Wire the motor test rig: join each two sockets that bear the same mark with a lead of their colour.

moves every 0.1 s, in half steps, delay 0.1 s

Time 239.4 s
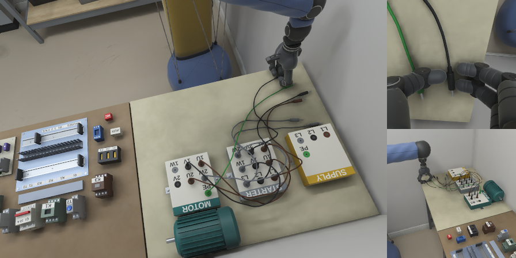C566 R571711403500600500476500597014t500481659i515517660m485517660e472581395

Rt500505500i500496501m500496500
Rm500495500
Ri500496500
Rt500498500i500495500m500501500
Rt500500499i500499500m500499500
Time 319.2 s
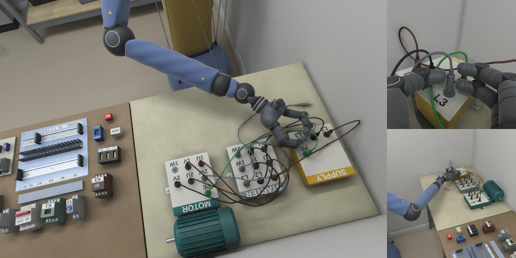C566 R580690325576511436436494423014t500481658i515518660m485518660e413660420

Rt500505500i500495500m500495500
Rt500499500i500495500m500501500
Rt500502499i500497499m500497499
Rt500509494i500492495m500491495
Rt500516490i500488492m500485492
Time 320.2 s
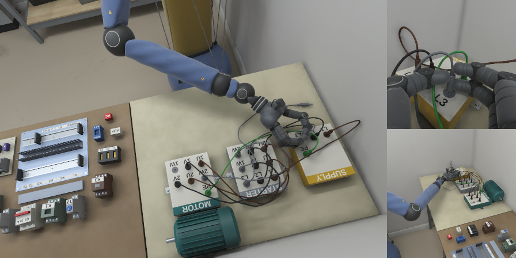C566 R581690325576511436437494423004t500486657i515512659m485513660e413660420

R501514503t500517489i500485492m500484491
R501514503
R501516503
R503516504
R501518503
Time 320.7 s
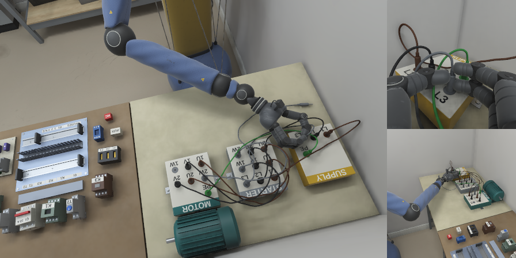C566 R580692325576511436437494423003t500487657i515511659m485513659e414661420

R500522504502500501500e504500500
Re503500499
R501522503
hold
hold
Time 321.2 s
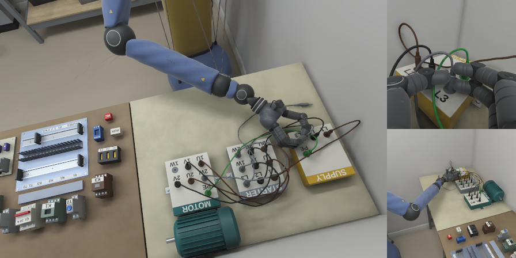C566 R580692326576511436437495423003t500487657i515511659m485513659e414661420

R502508501m500484492
R502498501t500511493i500491495m500490494
R504496502t500500499i500502499m500500498
R504496502t500491502i500509501m500508500
Rt500490502i500511501m500509500
R500494504t500490502i500510501m500508501
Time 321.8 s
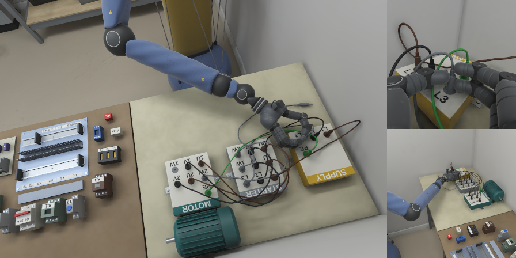C566 R581692325576512436437495423008t500484657i515514659m485515659e414661420

R484486516t500493501i500504501m500504501
R468476530m500501500
R456452539i500499500m500499500e439488499
R454426543499498502500e430474491
R462402541495496509500t500501500e434456480
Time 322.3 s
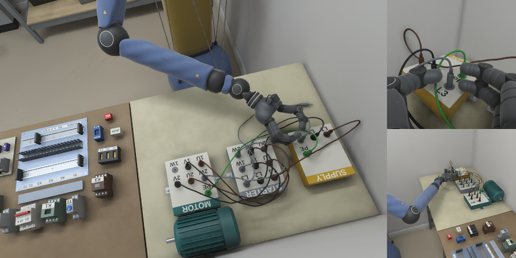C566 R575687330576512436436495423026t500474659i515522660m485522660e405660420

R479390539492492518500t500503500e444438465
R499396538483486539500e465410444
R515416540475478557500e484386430
R522438539469470570500e505372425
R523460538463464576500e522370427
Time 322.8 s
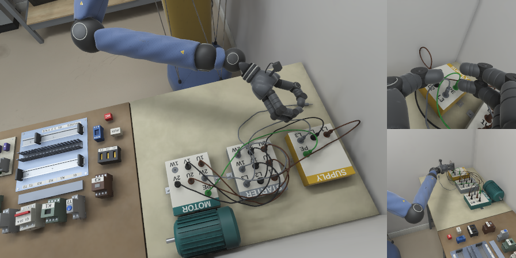C566 R570664341577525441448470420023t500476659i515522660m485521660e393642410

R521476537460456576500e537370433
R522488535460452576500e552372439
R523494533461446575500e564374446
R523500533462442573500e575378455
R521502532462438568500e582382463
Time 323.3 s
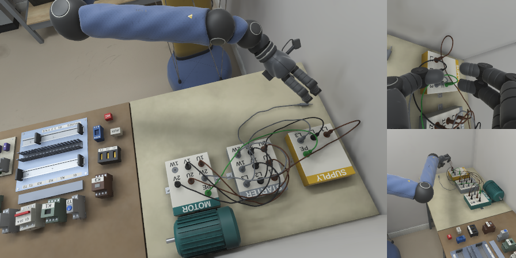C566 R575660350571555455513428432023t500476659i515522660m485521660e402610394

R521504532463434567500e592386470
R519508531467430564500e598392479
R522510530469428561500e599398486
R522512530471424557500
R522514530475420555500
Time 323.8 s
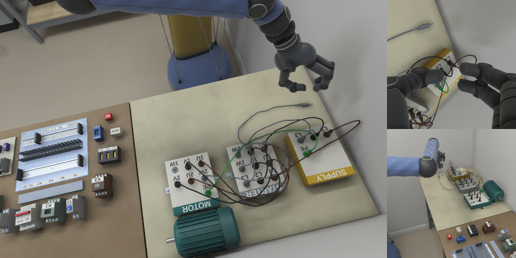C566 R579663358554579471579440486023t500476659i515522660m485521660e424582387

R521516532478418552500
R519520531480416548500e617428516
R520524529484414546500e622436523
R520528529488412543500e627448531
R520538529491410541500e626466537
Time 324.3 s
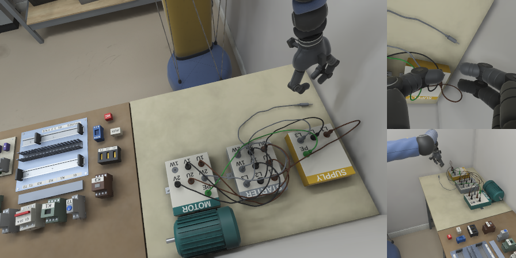C566 R583669365531594487579483559023t500476659i515522660m485521660e452562389

R521546525493410537500e631476544
R520570518498416533500e632502550
R519588511501426528500
R515600501503446520500
R513594493500466512500
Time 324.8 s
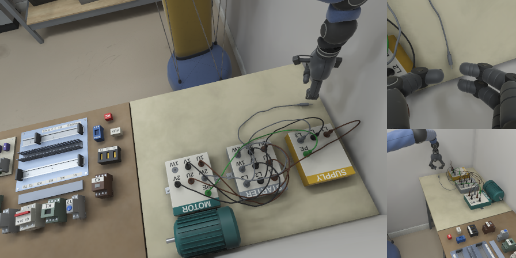C566 R587685370506600498517501599023t500476659i515522660m485521660e484559400

R505576491499484506500
R503554495499494502500
R499528497
R498508499498500499500
hold
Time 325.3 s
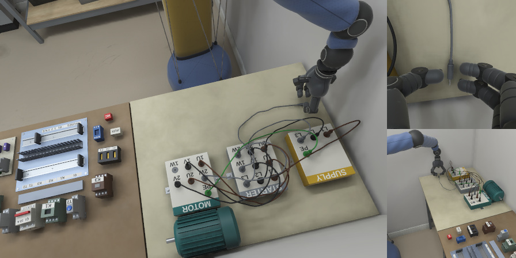C566 R589703368500600500500500600023t500476659i515522660m485521660e496571406

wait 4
R499498502
hold
hold
hold
R499506502t500500499
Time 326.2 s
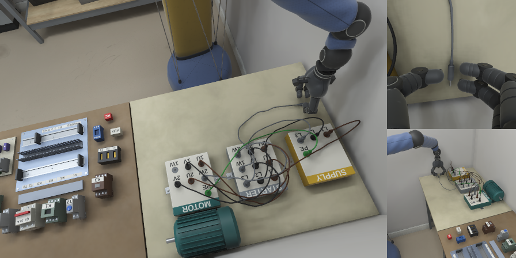C566 R589703368500600500500500600023t500476659i515522660m485521660e495571406

R497514501t500502499i500498500m500499500
R496522503500498500500t500503500i500497500m500497500
R499524502t500501500i500499500m500499500
R499522502t500503499i500498499m500498499
R501518503t500499500i500499500m500500501
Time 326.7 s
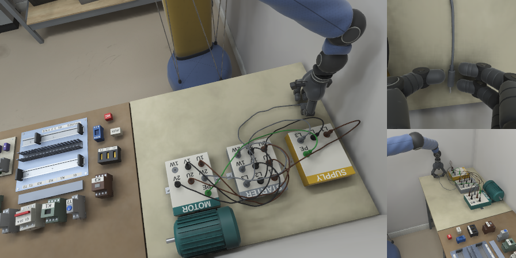C566 R589709368500600500499500600019t500478658i515520660m485520660e496574406

R501514503t500502499i500498499m500499499
R501510503t500502501i500498501m500498501
Rt500501500i500499500m500499500
Rt500503499i500498499m500498499
Rt500505498i500496499m500496499
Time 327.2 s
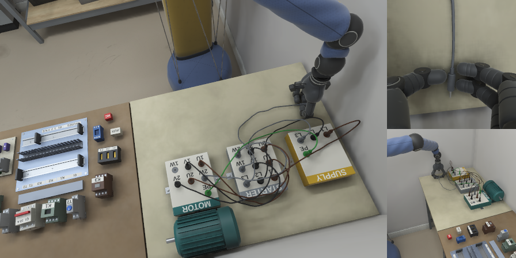C566 R589711368500600500499500600015t500480658i515518659m485518660e496577407

Rm500496499
hold
Rt500502500i500498500m500497500
R499500502i500498500
Rt500503499
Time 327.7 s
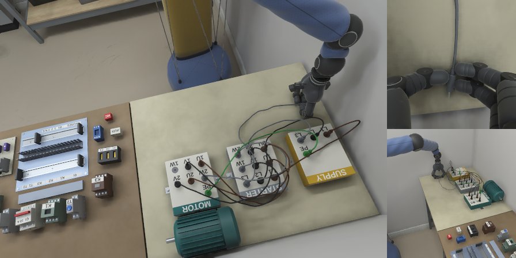C566 R589711368500600500499500600007t500485657i515514658m485515658e496577407

R499496502t500505498i500496499m500496499
R496478503t500510495i500492497m500491496
R496450503t500516491i500486494m500486493e497466496
R493416501498502499500t500516490i500486493m500486492
R489394499498506499500t500516490i500486493m500486493
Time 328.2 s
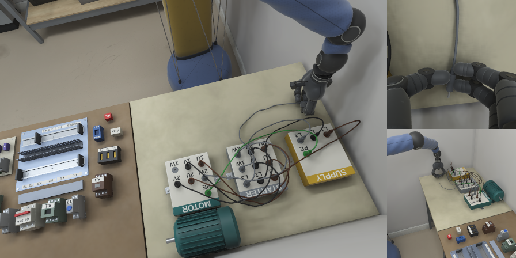C566 R588705368501600500499500600003t500487657i515512658m485513658e495573406

R484378496499510497500t500517490m500485493
R480374496497516496500
R470376488497526494500t500517489i500485492e439428478
R461382483496534491500e425438475
R449392477495548484500e396452466
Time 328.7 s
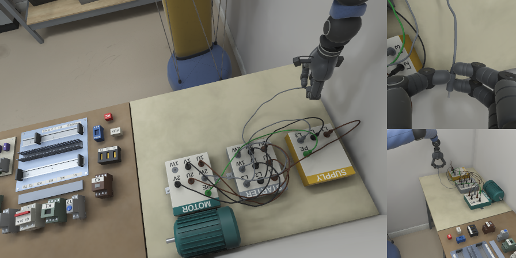C566 R583674365505600495515504599003t500487658i515512659m485513659e481553400

R437408473494562478500t500518489m500484492e371470461
R427436467495572472500e358500459
R423462465497576469500e355518464
R422480464500578466500e353524472
R422488464503578461500e354532479
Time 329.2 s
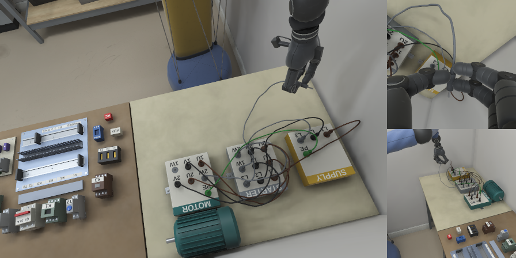C566 R565657357521596482568499573003t500487658i515512660m485513660e447546391

R420490463505576457500
R418490462509574455500
R415488460511574451500
R415490460514570449500e347572512
R413490459516568445500e346572523
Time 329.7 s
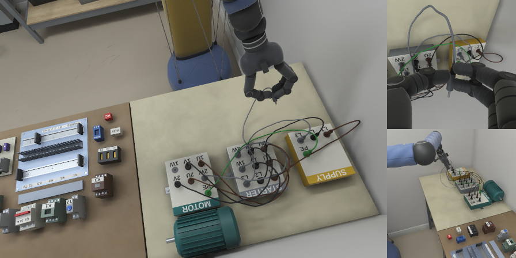C566 R544654346541585467591462513003t500487658i515512660m485513660e407558388

R413490459517566443500e347578533
R411490458522562439500e349584547
R412490456523558437500e358580555
R410490455527554435500e362582564
R412490456528552433500e376580569
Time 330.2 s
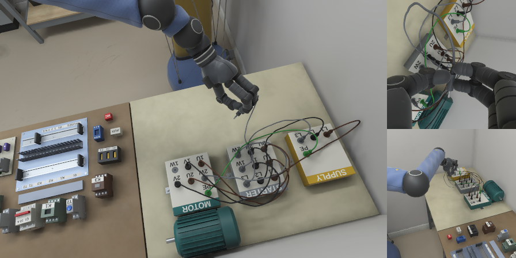C566 R521652334557567452551425457003t500487658i515512660m485513660e369576398

R409494457530548430500e384574573
R410496455530542430500e398570574
R409498454531536430500e410562572
R408502452533532427500e423558570
R406506451531528426500e435554565
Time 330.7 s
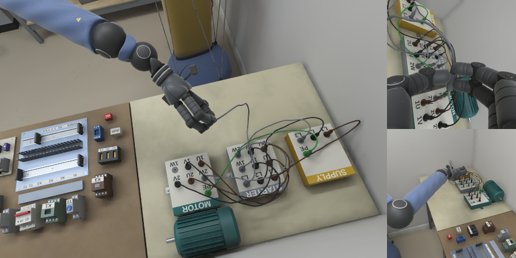C566 R498650321570543442481433428003t500487658i515512660m485513660e341592416

R405514453530522428500e447554560
R406526451526516432500e465554547
R409544450523512437500
R425570454518508446500
R448596462513504459500
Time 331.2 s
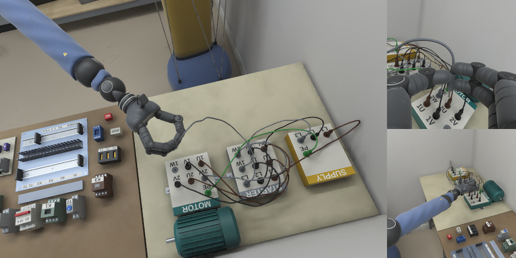C566 R473657308576515437440479423003t500487659i515512660m485513660e329605429

R472610471508502473500e540580497
R490608481504502484500e548576492
R502588488500502491500e545564493
R506568497e538550493
R505538498
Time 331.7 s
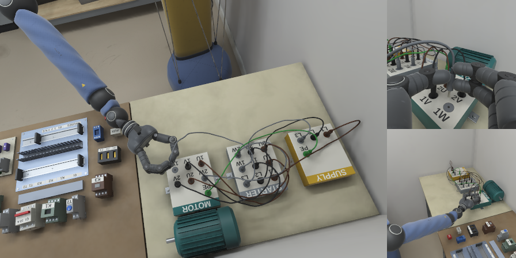C566 R467682301577504437437496423003t500487659i515512660m485513660e337623430

R504514502
hold
hold
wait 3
R504496502
hold
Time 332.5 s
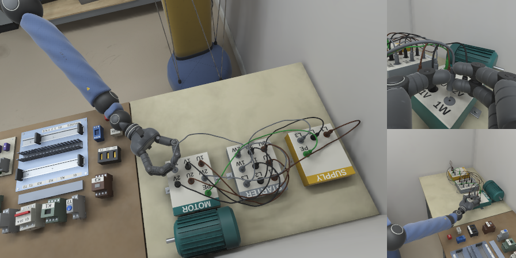C566 R468686301577504436437495423003t500487659i515512660m485513660e339626430

hold
hold
R502502501497500501500
R500508500496500503500
R500512500
R500510500
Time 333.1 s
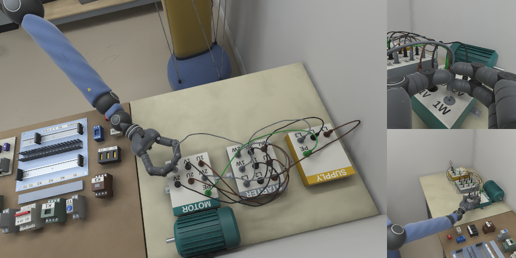C566 R468687300577504436437494423003t500487659i515512660m485513660e340627429

R504508502
R504504502
R501502503
R498502504
R497500505
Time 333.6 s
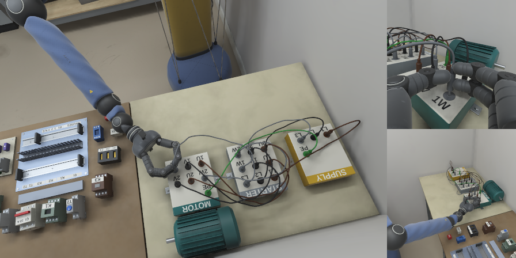C566 R468689300577504436437493423003t500487659i515512660m485513660e341628429

hold
Rt500518487i500484491m500483490
hold
hold
R500500504
R497504505501500503500
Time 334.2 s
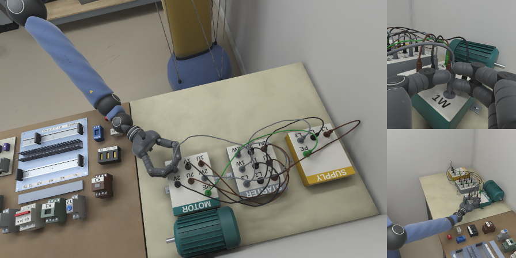C566 R468690300577504436437493423002t500487659i515511660m485513660e341629430

R498508504503500504500
R498510504503500504500
R498512504504500505500
R497516505504500505500
R499518506503500506500
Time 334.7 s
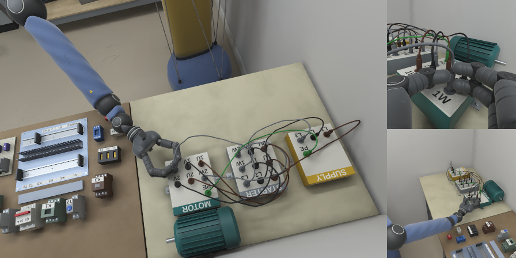C566 R467692300577507437437493423002t500487659i515511659m485513661e341628429

R499522506505500507500
R499522506505500507500
R499524506506500506500
R499526506504500505500
hold
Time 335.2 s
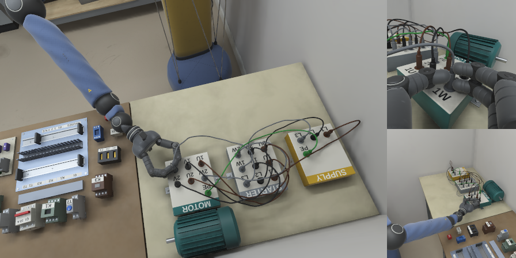C566 R467693300577510437437494423003t500487659i515511659m485513661e341627429

hold
R500510504t500517488i500486493m500485491e497492496
R500496504t500507494i500496497m500494495
R500494504t500495499i500506500m500505498
R502494505t500490501i500511501m500509499
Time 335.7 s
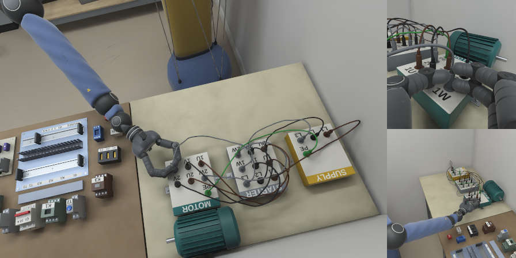C566 R467693300576512437437494423003t500486659i515511659m485512661e340626428

Rt500489501i500512502m500510500
R502490505t500493500i500507501m500507501
R488488514t500498499m500502501
R472486526t500501499
R452478542501500503500i500499500
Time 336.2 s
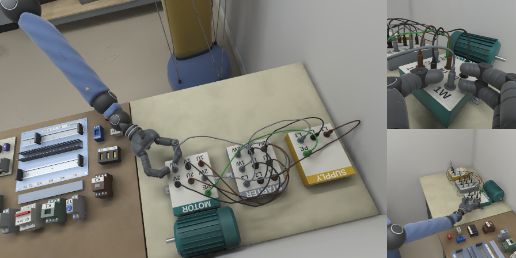C566 R465692302576513437437493423024t500476659i515522660m485522660e338625429

R442468552e441460536
R435454556504500505500e433442539
R440442556507498508500t500496500i500504500m500504500
R445428550511498513500t500487501i500513500m500513499
R451418544514498517500t500484507i500518509m500519509
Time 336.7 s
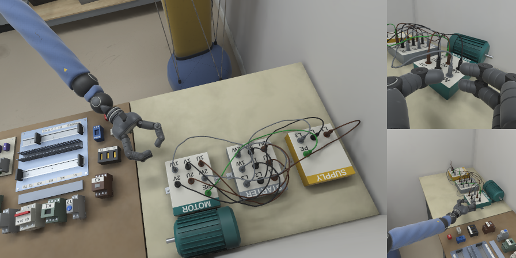C566 R450682315575519437437493423026t500475659i515523660m485523660e322612439

R457416540515498518500t500487508m500515509
R458412539516498520500i500509507
R462418536514498519500i500503502
R467424532514498517500
R475440525513500514500t500499500
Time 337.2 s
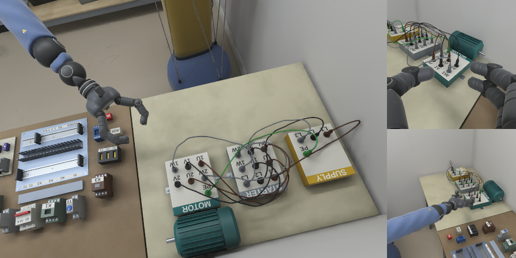C566 R438662325571538441438493422058t500460667i515540669m485540669e307591451

R482456515510500510500
R492476510
R498488504t500499500
hold
hold
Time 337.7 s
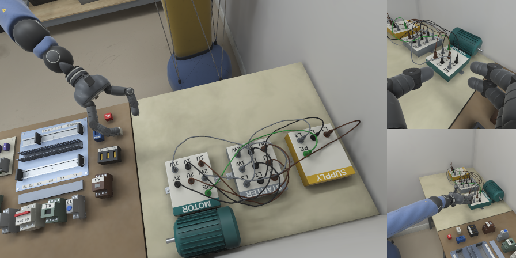C566 R434655328568545443438494421060t500458667i515540669m485541669e304585455

hold
hold
hold
hold
hold
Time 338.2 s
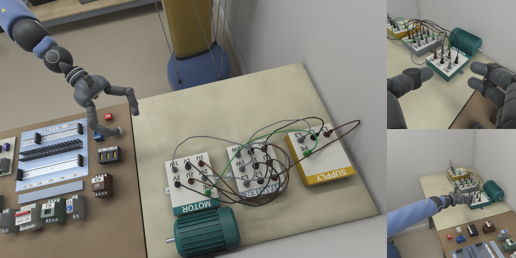C566 R434655328569545443438494421060t500458667i515540669m485541669e304585455

hold
hold
hold
hold
hold
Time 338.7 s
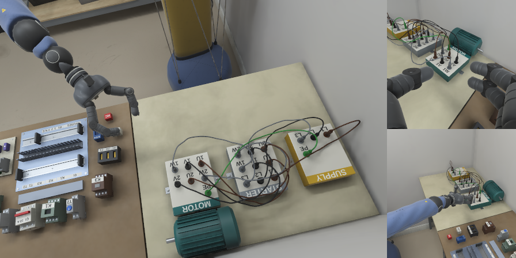C566 R434655328569545443438494421060t500458667i515540669m485541669e304585455

done
